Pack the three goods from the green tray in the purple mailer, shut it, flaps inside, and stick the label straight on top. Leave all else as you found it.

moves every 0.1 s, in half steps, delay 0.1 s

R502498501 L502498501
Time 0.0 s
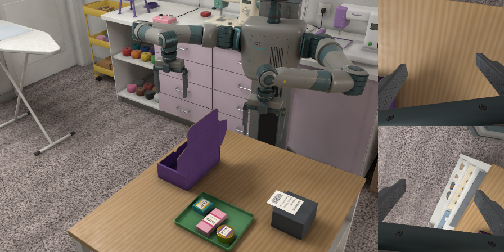C532 R474709659500600500593500463128e437655734 L568717577500600500593500463128e652661587

L507498514
L510498535
L518498564
L523498589
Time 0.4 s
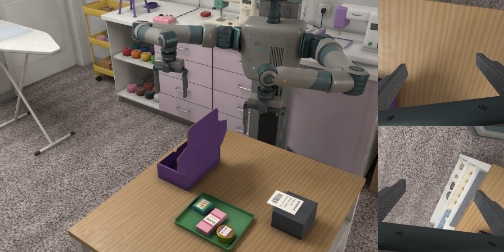C532 R474709658500600500593500463128e437655734 L569717580500600500593500463128e652661587

L524498595
L522498583
L517498559
hold
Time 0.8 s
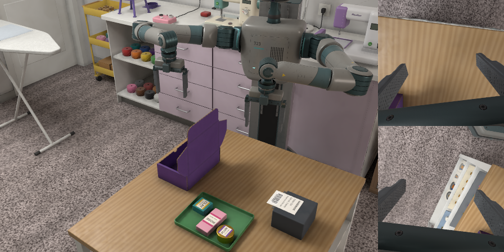C532 R474709659500600500593500463128e437655734 L572717594500600499593500463128e656662587

hold
hold
L502498504
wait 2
B499495504
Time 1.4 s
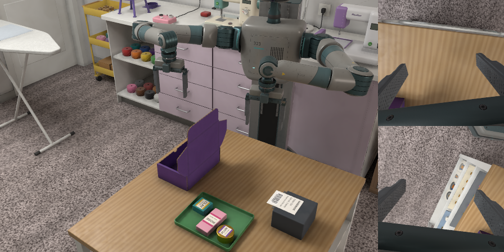C532 R474709658500600500593500463128e437655734 L573717596500600500593500463128e656662587

B499487509
B498479516
R498500503 L498498503 B497471522
B496462528
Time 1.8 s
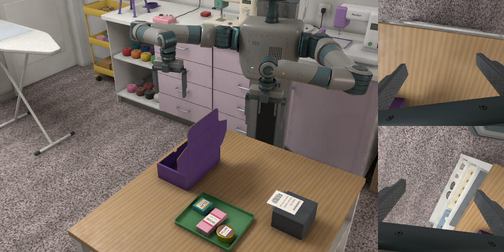C532 R472709657500600500594500465128e433655732 L572717597500600500594500465128e655662591

B495455533
B495449538
B495443542
B495438546
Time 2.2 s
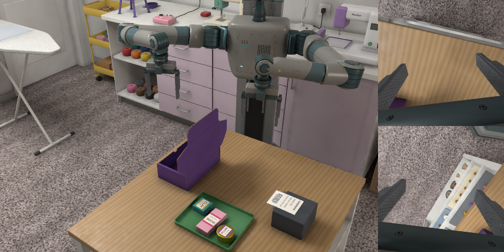C532 R463709653500600500597500474128e417655724 L569717603500600500597500474128e652662604

B495434549
B495431552
B494429553
B494428554
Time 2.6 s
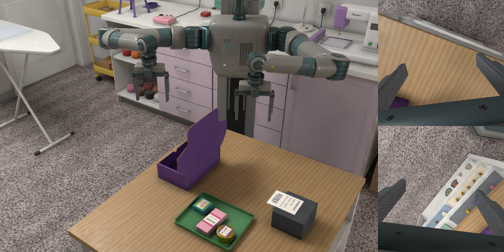C532 R451709645500600500599500488128e395655708 L562717611500600500599500488128e645662624

B494428554
B495430553
B495432551
B495435548
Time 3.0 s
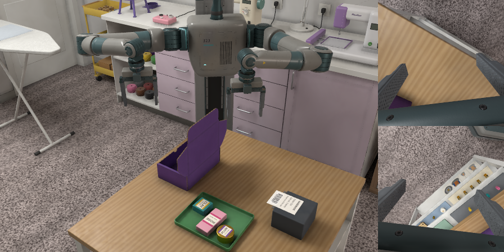C532 R439709635500600500600500504128e374655688 L554717619500600500600500504128e634662644

B495439545
B495445541
B495451537
B496457532
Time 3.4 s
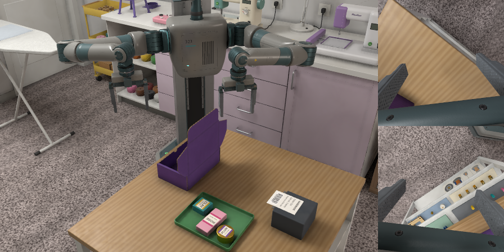C532 R429709624500600500598500518128e359655668 L546717623500600500598500518128e622662660

B496464527
B497472521
B498481515
B499490508
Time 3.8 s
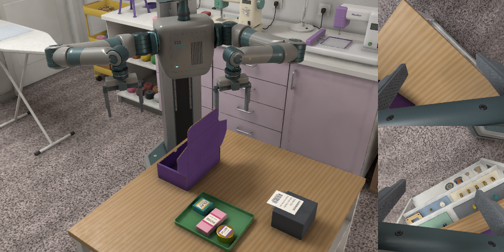C532 R425709617500600500597500526128e351655655 L541717626500600500597500526128e614662669

B500495504
B501493505
B503486511
B505477517
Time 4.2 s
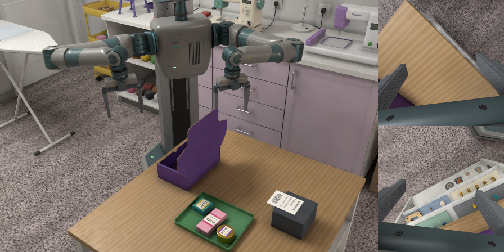C532 R425709615500600500596500528128e349655652 L541717627500600500596500528128e612662671

B507469522
B509461528
B510455533
B512449538
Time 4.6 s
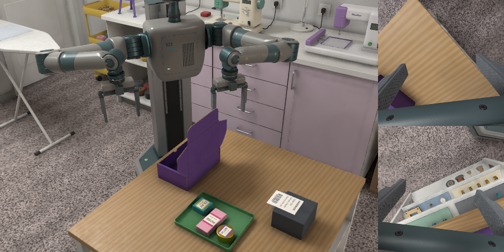C532 R422709605500600500594500534128e345655637 L538717624500600500594500534128e606662673

B513443542
B515438546
B516435549
B517433551
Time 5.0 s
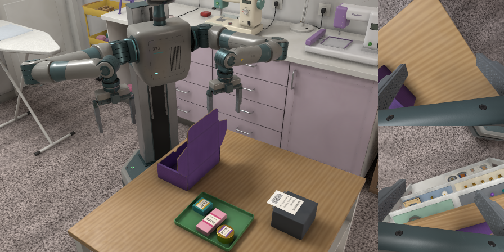C532 R420709587500600500589500545128e339655609 L532717620500600500589500545128e594662676

B517431552
B518430552
B518430552
B517431551
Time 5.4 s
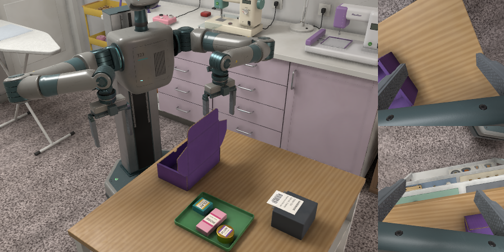C532 R421709563500600500581500558128e338655573 L527717613500600500581500558128e579662678

B516433550
B515437547
B514441544
B513446541
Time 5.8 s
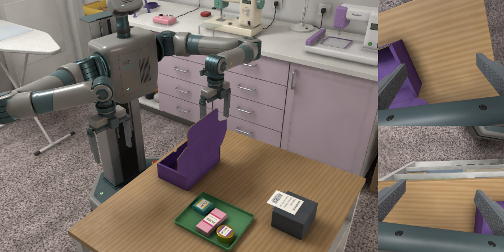C532 R425709541500600500572500570128e341655538 L522717605500600500572500570128e565662678

B512451537
B510458531
B508465526
B506473521
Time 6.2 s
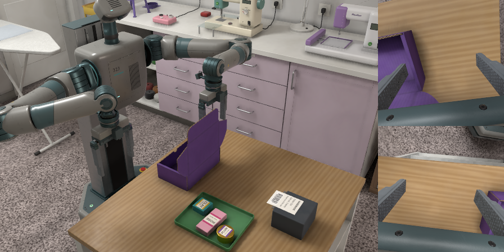C532 R430709524500600500564500577128e347655513 L519717599500600500564500577128e554662677

B504480515
B502489508
hold
hold
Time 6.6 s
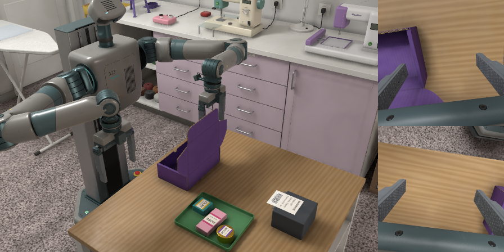C532 R433709518500600500560500580128e351655502 L519717597500600500560500580128e549662676

R517504492498500499500 L505494503500508500495
R538512475498502496500 L509488501500518500487
R565524454496502495500 L513482499500532500500
R588532442493502493500 L519476500500540500491
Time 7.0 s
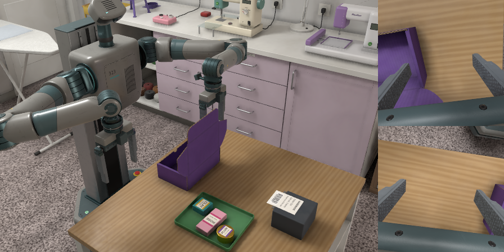C532 R435710517500600500560500580128e352655502 L519716598500600500563500578115e549662676

R601536437491502492500 L522474503500546500500
R610536433492504490500e580506490 L525472502500548500491
R616536435490504489500e588504493 L525470502500550500500
R621534438490504489500 L525470502500550500491e499480504
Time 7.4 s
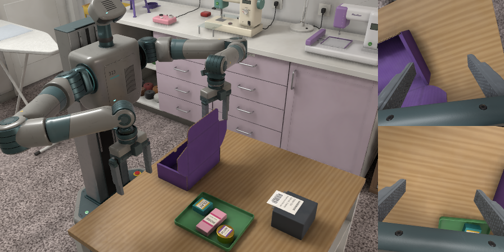C532 R450715507504600497561500579128e363657500 L523713597500600500580500560097e549660676

R626532446490502489500 L525470502498552499500e498472506
R630530451490502489500 L525470502498552499491
R632528459489502488500 L523470501500550500500e498476503
R634526466489504488500 L523470501500550500491e497466505
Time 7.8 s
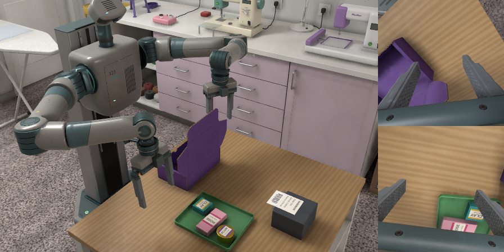C532 R470721497509599493563500578128e379657500 L527708597500600500594500535079e549657677

R636524471489504488500 L525470502500550500500e497466505
R636522474490504489500 L525470502500550500492e497472505
R633522475490502489500 L524470504500550500500
R627520477490502489500 L525470502500550500491
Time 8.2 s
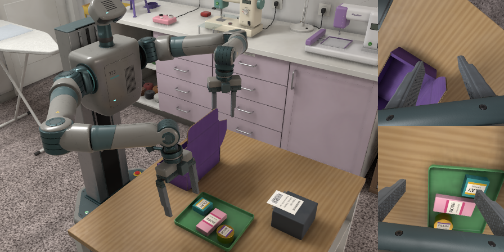C532 R491726491514598488564500576128e396659502 L531704597500600500600500507062e549651678

R607516482492502490500 L523470501500552500500e497486501
R582510487493502493500 L523470501498552499491e494468501
R550504492494502494500 L523470501498550499500e495470504
L523470501498550499492e496478499
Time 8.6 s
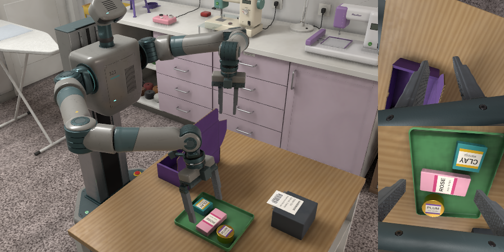C532 R510730488518597484565500576128e412662507 L535699597500600500598500478044e548648679

L523470501500550500500e497488498
L523472501500548500496
L519476500500540500500
L513482502500530500500
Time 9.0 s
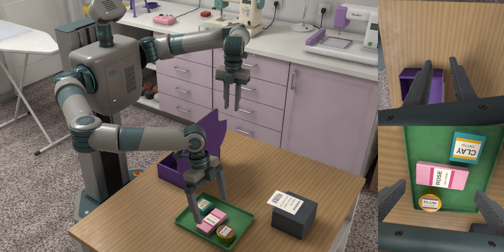C532 R513730487519597483566500575128e415662508 L539695596500600500588500452032e548645679

L508488503500518500500
hold
hold
hold
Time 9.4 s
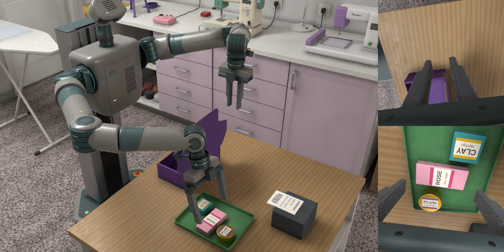C532 R513730487520597483566500575128e414662507 L541692596499600500581501441032e547644679

hold
hold
hold
R498496503 L496496502
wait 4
R498520499500500500493
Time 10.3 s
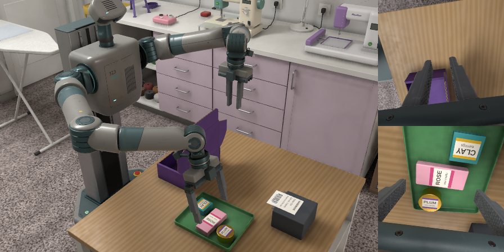C532 R513730487520597483566500575128e414662507 L541692596499600500580501441032e547644679

R498542499500500500492
R498558499
R498558499
R499540502
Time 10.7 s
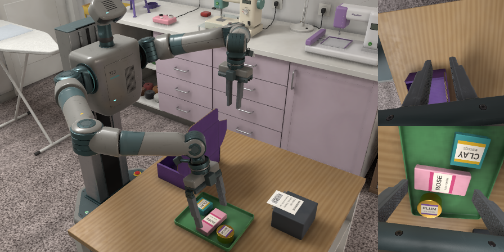C532 R513736487519597483566500575120e415665507 L541692596499600500580501441032e547644679

hold
R503506507
R507498512
hold
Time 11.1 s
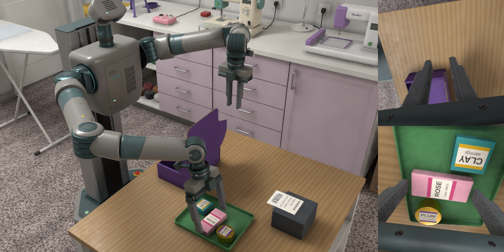C532 R513740487520597483566500575120e415668507 L541692596499600500580501441032e547644679

R505498508
R502510504
R501520503
R499520502
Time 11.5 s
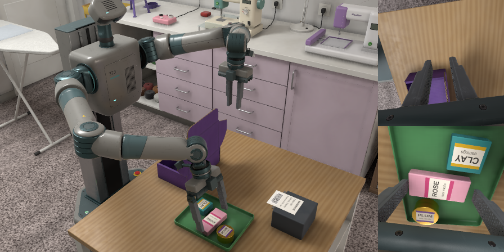C532 R514741488520597483566500575120e416668508 L541692596499600500580501441032e547644679

R499512502
hold
hold
R498498503500500500481
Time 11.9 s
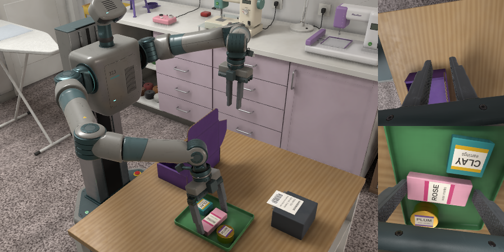C532 R514743488520597483566500575120e416669508 L541692596499600500580501441032e547644679

hold
hold
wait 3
R499474502
R497446501
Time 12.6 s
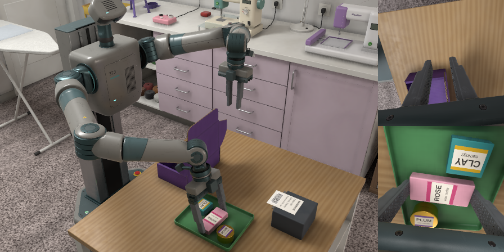C532 R514743488520597483566500575110e416669508 L541692596499600500580501441032e547644679

R489408502
R473388504
R439398510
R400424514500498500500
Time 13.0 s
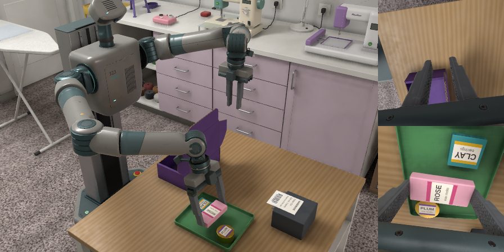C532 R513732488520597483566500575110e414664507 L541692596499600500580501441032e547644679

R372454517
R358472520502498501500e368486469
R354480527502498501500e368488476
R355486537
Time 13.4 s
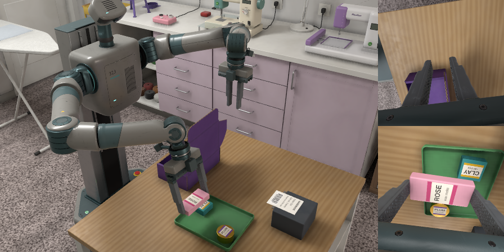C532 R495722490520596482565500576110e396659502 L541692596499600500580501441032e547644679

R359488549
R363492561503498502500
R373494575503496502500
R386496591
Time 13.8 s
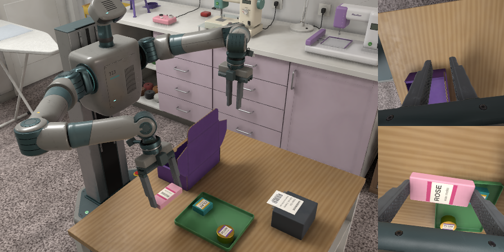C532 R472720497521596482564500577110e374658500 L541692596499600500580501441032e547644679

R422498609
R465498623501498503500e503488499
R521500626501496503500
R566500619
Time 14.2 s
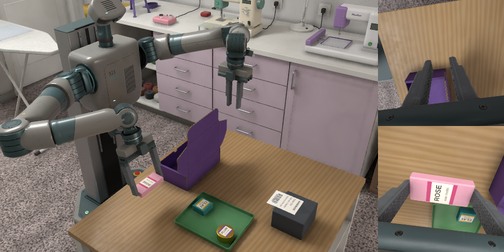C532 R458720512521596483563500577110e363659500 L540692596499600500580501441032e547644679

R593500610
R606498605
R607498603501498498500e653486521
R610498602e652484530
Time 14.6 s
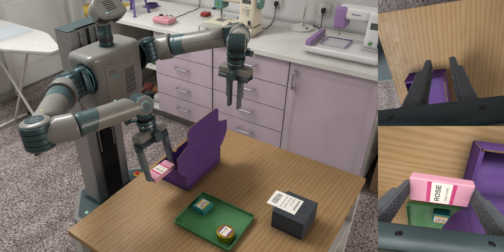C532 R470720530519597484562501578110e383656500 L541692596499600500580501441032e547644679

R610498602499496497500
R608498601
R608498599
R602498593501498498500
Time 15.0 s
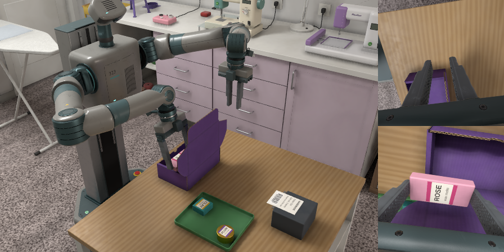C532 R488720547520597484561501579110e407653506 L541692596499600500580501441032e547644679

R586496580
R565496561501498498500
R539496539
hold
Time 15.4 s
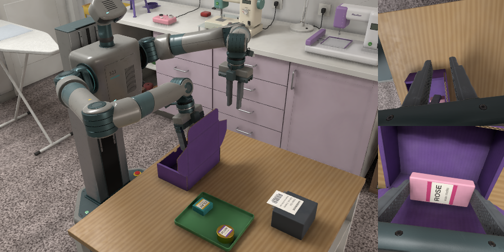C532 R503720560520597484560500580110e426653514 L541692597499600500580501441032e547644679

R505498508
hold
hold
hold
R501520498
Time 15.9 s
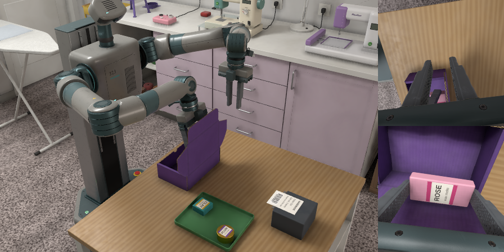C532 R506720562521597485560500580110e429653516 L541692597499600500580501441032e547644679

R505546496e506526499
R503576495e507544497
R502592497e507554497
R500592500e509554501
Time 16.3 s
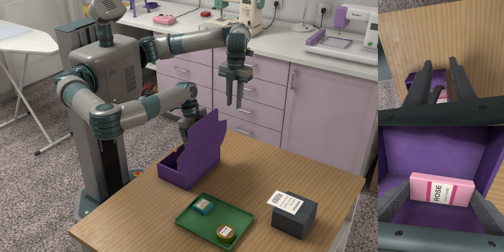C532 R507728562520597485560500580110e429656516 L541692597499600500580501441032e547644679

R500580500e507550500
R503560499
R504540498
R502526497
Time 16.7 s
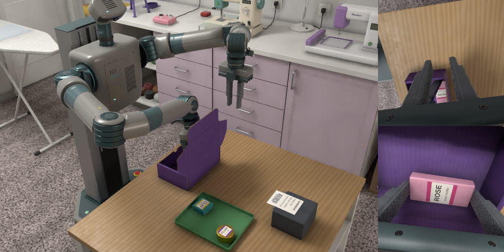C532 R507741561520597485560500580110e430664516 L541692596499600500580501441032e548644679

R501512498498500499510
R500502500498500499508 L499498502
hold
hold
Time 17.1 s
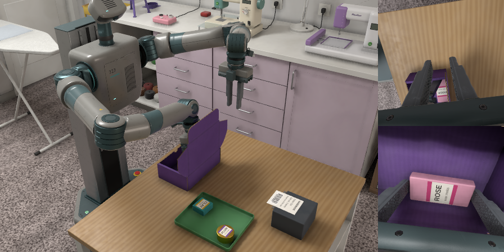C532 R508744561521597484560500580118e431666516 L541692597499600500580501441032e548644679

hold
hold
R497474501
R497446501
R498408499
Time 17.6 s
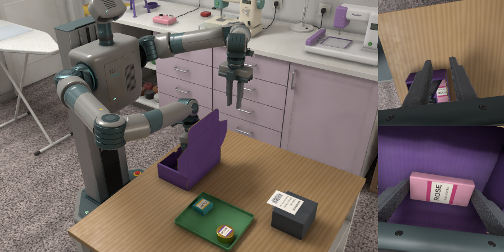C532 R508742561521597484560500580118e431666516 L541692597499600500580501441032e548644679

R494384498502502501497
R474376481502510501500
R447384463502520501500
R421402442502532501500
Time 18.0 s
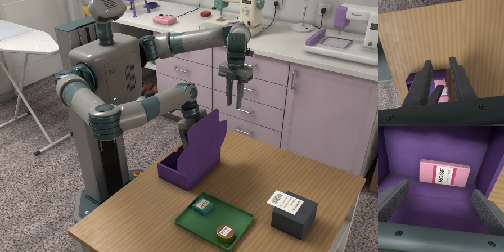C532 R506725560520597484562500578118e429656515 L541692597499600500580501441032e548644679

R403418430503540502489
R394428421504544501500
R390432419504546501496
R389434418504548501500
